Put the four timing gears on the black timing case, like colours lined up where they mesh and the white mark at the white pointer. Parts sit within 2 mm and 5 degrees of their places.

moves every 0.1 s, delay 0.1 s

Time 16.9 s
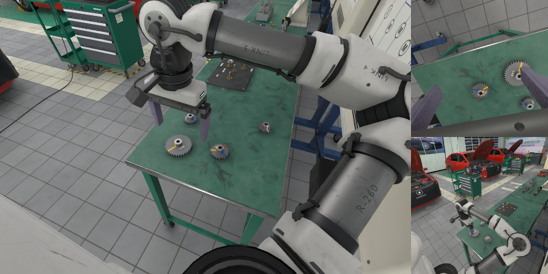C548 R485582329499600501409499542110e569543300 E525547

hold
B500501500
B500503500
B500506500
B501509500
B501512500
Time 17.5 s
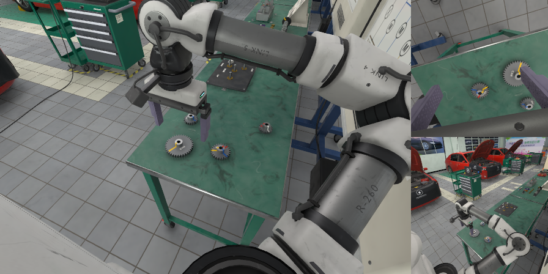C548 R485582329499600501409499542110e569543301 E525547

B501515500
B501518500
B501521500
B502523500
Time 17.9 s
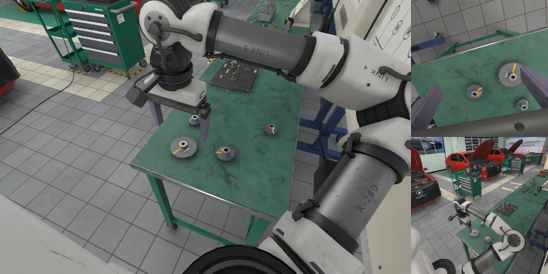C548 R485582329499600501409499542110e568543301 E525547

B502526501
B502528501
B502531500
B502533500
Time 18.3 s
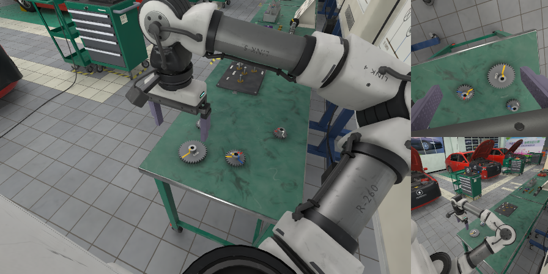C548 R485582329499600501409499542110e568543301 E525547

B502536500
B502537501
B503539500
B503541500
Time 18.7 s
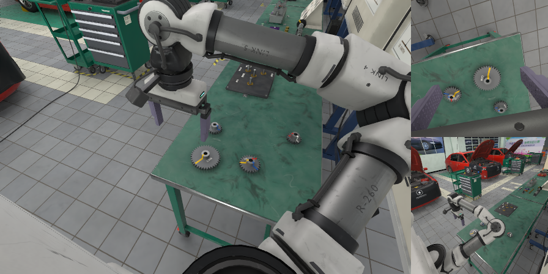C548 R485582329499600501409499542110e567543301 E525547

B503542500
B503543501
B503545501
B503546500
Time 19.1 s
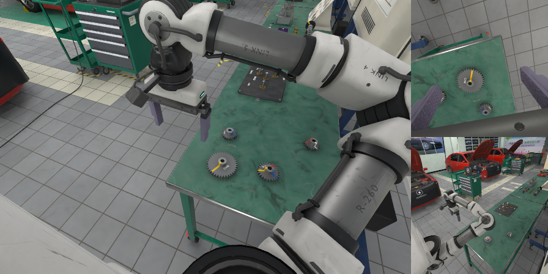C548 R485582329499600501409499542110e567543302 E525547

B503547500
B503547501
B503547501
B503547500
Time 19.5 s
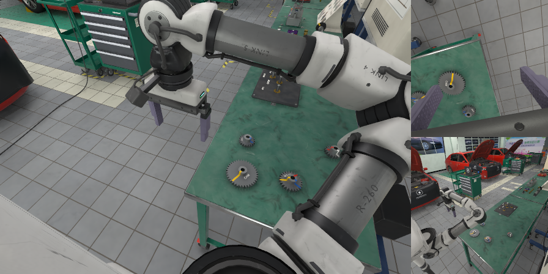C548 R485582329499600501409499542110e567543302 E525547

B503547500
B503547500
B503547501
B503547501
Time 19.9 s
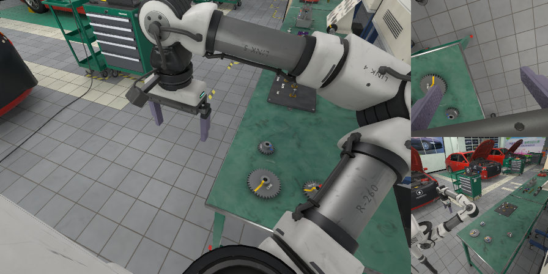C548 R485582329499600501409499542110e569543300 E525547

B503546501
B503544500
B503543500
B503542500
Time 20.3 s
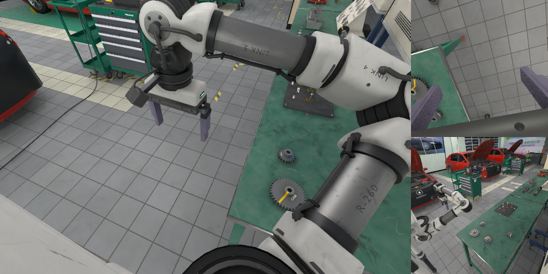C548 R485582329499600501409499542110e569543300 E525547

B503541500
B503539500
B502537501
B502534501
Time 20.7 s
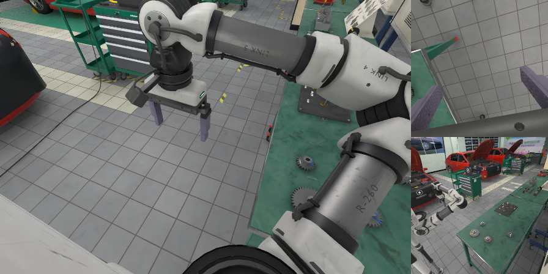C548 R485582329500600501409499542110e567543301 E525547

B502532500
B502530500
B502528500
B502526501
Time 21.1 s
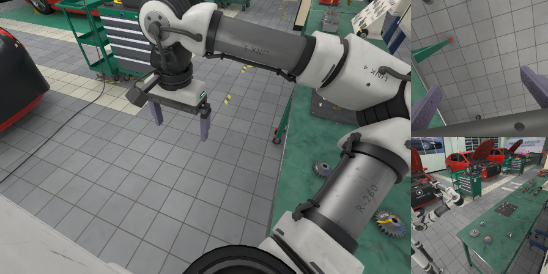C548 R485582329500600501409499542110e569543300 E525547

B502523500
B501520500
B501517500
B501514500
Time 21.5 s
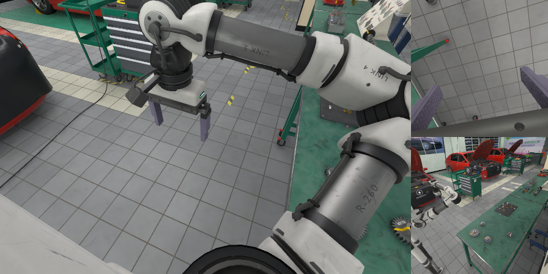C548 R485582329499600501409499542110e568543301 E525547

B501511500
B500509500
B500506500
hold
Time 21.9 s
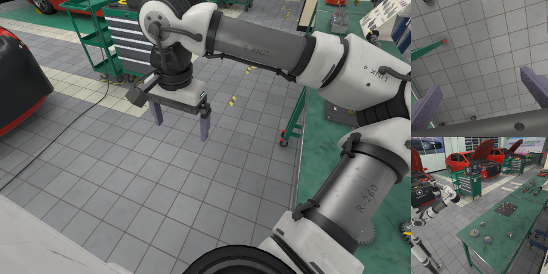C548 R485582329500600501409499542110e569543300 E525547

B501501499
B501502498
B502505495
B503508493
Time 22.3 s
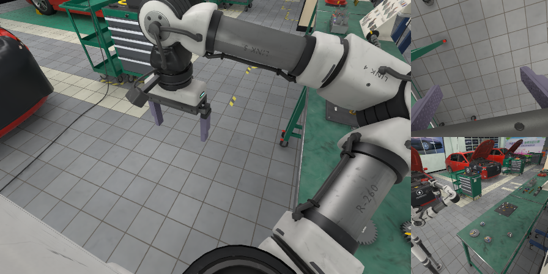C548 R485582329499600501409499542110e569543300 E525547

B505510490
B506512488
B507514485
B507517484
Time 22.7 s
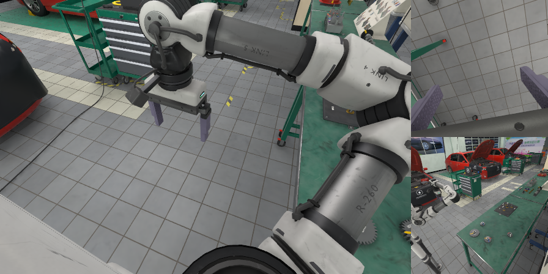C548 R485582329499600501409499542110e569543301 E525547

B508519482
B509520479
B511522477
B512524475
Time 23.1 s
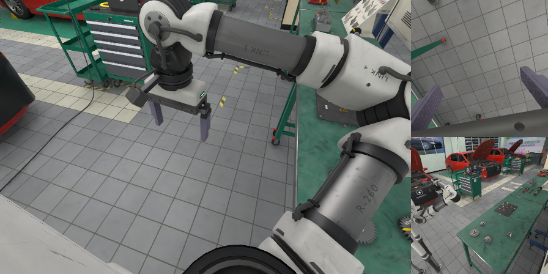C548 R485582329499600501409499542110e569543301 E525547

B513527473
B513528471
B514530470
B515531468
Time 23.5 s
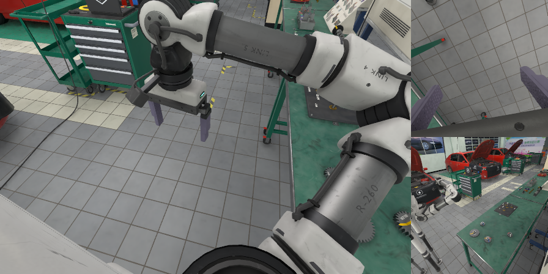C548 R485582329499600501409499542110e569543300 E525547

B516533466
B517535465
B517537463
B518538461
